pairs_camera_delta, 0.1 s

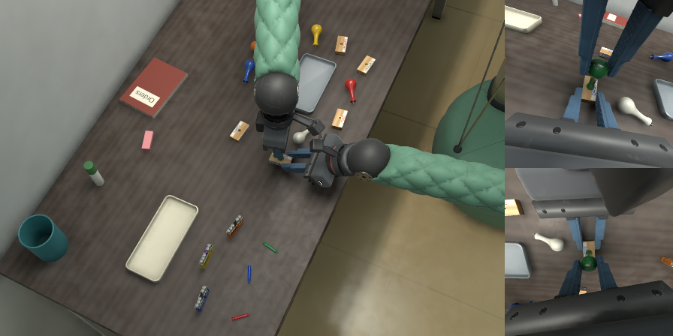R 61 -48 1344, 7 46 88, -20 88 -44, 27. L 87 -16 1383, -73 0 68, 37 -83 41, 24. Camera 2022, -8 -46 -88

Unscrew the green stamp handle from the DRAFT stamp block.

R: position x=+0 y=+0 z=+0 rotation rx=-2.1 ry=-12.8 rz=-24.8 grip=-3 | L: position x=+0 y=+0 z=+0 rotation rx=+0.2 ry=+0.0 rz=-0.1 grip=-23
